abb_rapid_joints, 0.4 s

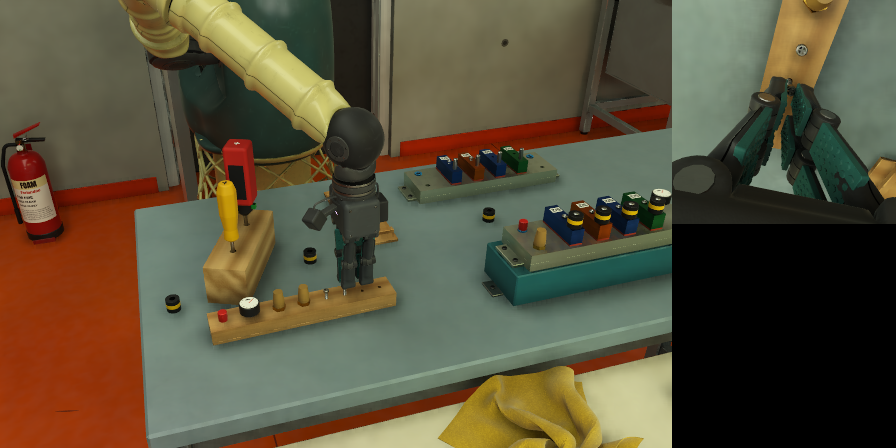R joints 123 11 38 79 137 61 129, 870 -46 64, 0 0 -100, -100 0 0, 8. Torso joints 555. Base. Camera 1681 -320 677, -82 25 -52, 30 95 -2
MoveAbsJ [123.4,11.2,37.8,78.7,137.4,61.3,128.9], vmax, fine, tool0;
g_MoveTo 7.9;
Set_torso [554.8];
Set_base [0.0,0.0,0.0];

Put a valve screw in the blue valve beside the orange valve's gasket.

MoveAbsJ [127.6,10.9,40.6,80.0,138.7,65.3,123.4], vmax, fine, tool0;
g_MoveTo 0.1;
Set_torso [553.6];
